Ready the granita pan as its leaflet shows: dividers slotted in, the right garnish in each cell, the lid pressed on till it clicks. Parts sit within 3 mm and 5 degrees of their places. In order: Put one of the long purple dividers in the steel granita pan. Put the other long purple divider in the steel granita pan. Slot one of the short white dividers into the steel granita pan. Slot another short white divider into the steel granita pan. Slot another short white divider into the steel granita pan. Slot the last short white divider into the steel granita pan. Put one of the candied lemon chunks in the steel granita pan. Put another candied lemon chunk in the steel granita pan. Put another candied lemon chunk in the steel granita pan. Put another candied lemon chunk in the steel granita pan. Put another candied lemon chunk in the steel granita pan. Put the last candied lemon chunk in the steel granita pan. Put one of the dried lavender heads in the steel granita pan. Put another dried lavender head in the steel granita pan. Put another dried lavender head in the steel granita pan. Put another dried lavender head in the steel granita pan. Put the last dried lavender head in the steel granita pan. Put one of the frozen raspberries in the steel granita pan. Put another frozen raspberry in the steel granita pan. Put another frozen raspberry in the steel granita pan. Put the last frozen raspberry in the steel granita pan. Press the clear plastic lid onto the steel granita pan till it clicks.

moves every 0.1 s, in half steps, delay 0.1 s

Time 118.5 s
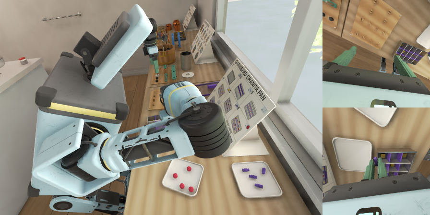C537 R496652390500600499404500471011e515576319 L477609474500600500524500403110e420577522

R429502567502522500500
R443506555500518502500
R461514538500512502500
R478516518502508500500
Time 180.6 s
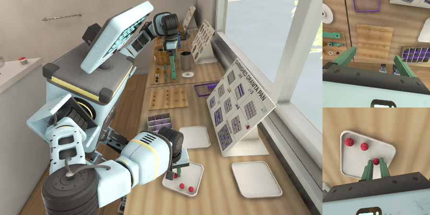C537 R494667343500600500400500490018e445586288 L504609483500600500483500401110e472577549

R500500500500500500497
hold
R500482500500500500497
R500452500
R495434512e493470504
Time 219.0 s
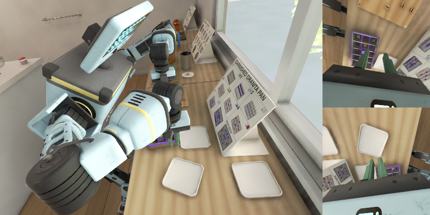C537 R496628350500600500401500490013e446575292 L489626431499600499599501511040e499570509

done
